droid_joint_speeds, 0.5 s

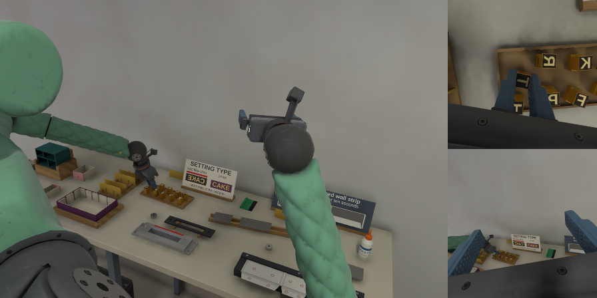R joints 45 25 -15 141 -126 72 22, 618 -66 592, 64 77 -7, 76 -64 -5, 110. L joints 70 79 -95 100 -112 49 -145, 713 626 35, 34 3 -94, 7 -100 0, 17. Torso joints 764. Camera 24 -533 859, 63 65 -43, 73 -68 4

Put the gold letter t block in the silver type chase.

[-0.01, 0.00, 0.00, 0.00, 0.00, -0.01, 0.00, 0.00, 0.10, 0.04, 0.01, 0.16, -0.03, 0.15, 0.30, 1.00, 0.004]
